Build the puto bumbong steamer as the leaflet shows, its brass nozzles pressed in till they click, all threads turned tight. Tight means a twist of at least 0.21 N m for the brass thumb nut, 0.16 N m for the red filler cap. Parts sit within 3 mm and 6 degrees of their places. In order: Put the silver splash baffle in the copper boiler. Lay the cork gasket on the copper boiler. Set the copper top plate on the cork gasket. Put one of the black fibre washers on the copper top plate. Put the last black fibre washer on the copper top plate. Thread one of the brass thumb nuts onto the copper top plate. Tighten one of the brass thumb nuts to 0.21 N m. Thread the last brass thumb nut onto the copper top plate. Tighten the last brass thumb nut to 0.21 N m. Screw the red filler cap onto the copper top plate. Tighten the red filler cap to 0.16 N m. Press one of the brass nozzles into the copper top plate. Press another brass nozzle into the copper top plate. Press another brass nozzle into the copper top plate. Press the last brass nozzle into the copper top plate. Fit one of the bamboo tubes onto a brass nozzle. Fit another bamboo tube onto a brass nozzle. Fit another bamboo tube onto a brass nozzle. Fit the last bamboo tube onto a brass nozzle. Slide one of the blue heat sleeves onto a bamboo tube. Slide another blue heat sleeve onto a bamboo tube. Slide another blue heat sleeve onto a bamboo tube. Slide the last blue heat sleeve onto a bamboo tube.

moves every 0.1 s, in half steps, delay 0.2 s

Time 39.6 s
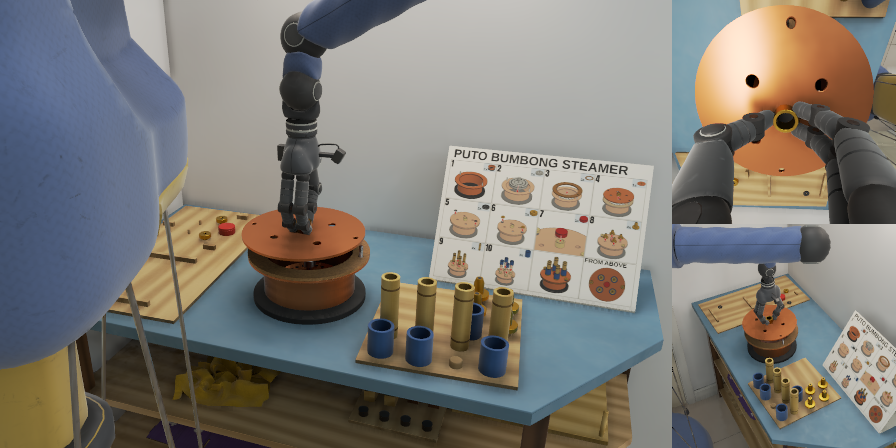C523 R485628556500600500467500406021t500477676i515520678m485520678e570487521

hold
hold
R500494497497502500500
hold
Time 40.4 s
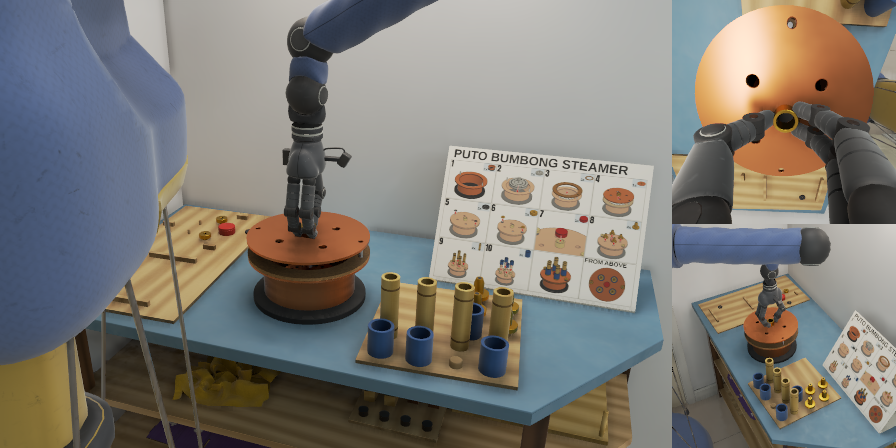C523 R487631556499600499471499404021t500477676i515520678m485520678e571488520

R497498497
R499500499
R499500499
R497498497
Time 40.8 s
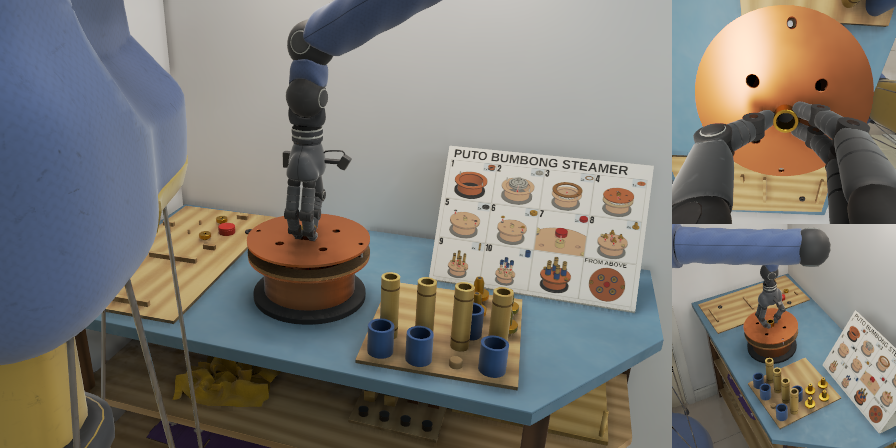C523 R487632556499600499471499404021t500477676i515520678m485520678e571488520

hold
hold
hold
R499498499
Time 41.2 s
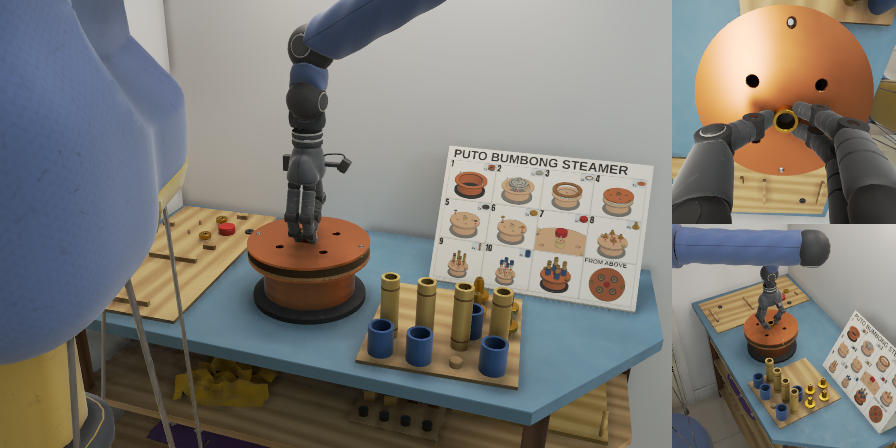C523 R487633556499600499471499404021t500477676i515520678m485520678e570489520

R499506499
R499508499
R496508499499500499500
R496506499
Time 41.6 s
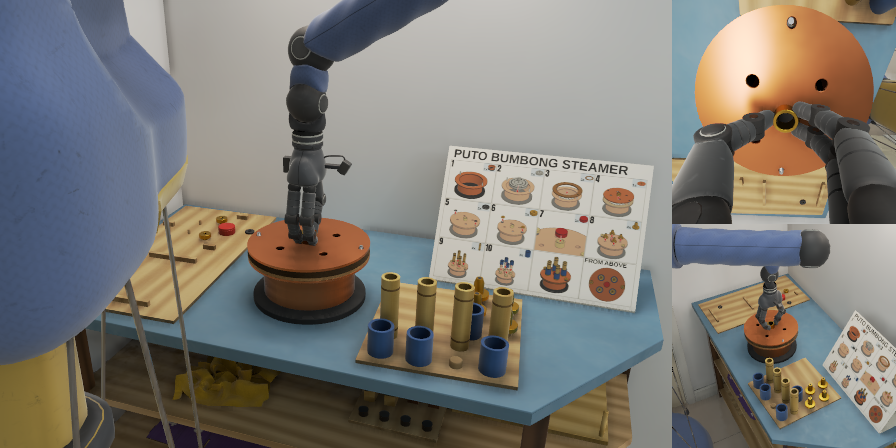C523 R488634556500600499471499404021t500477676i515520678m485520678e570490520

R497504497
hold
hold
R499502499t500512496i500490496m500490496
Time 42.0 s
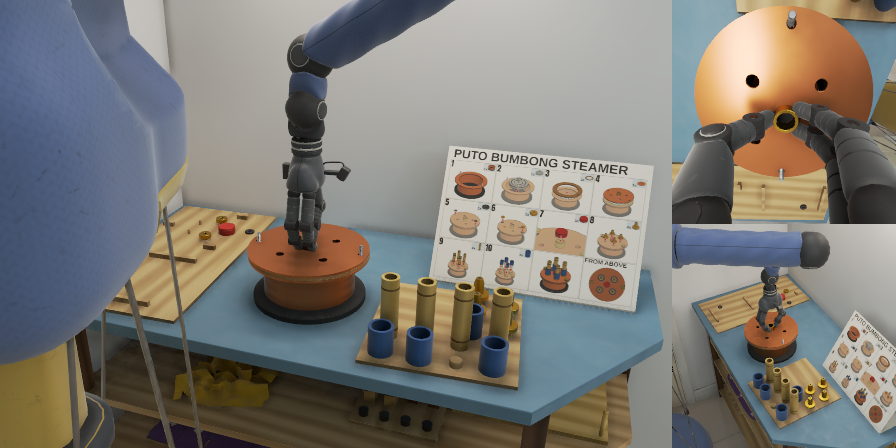C523 R487638556500600498471498404021t500477676i515520678m485520678e569492522

Rt500501500i500500501m500499500
Rt500498500i500501500m500501500
Rt500497500i500502500m500502500
Rt500496500i500503500m500503500
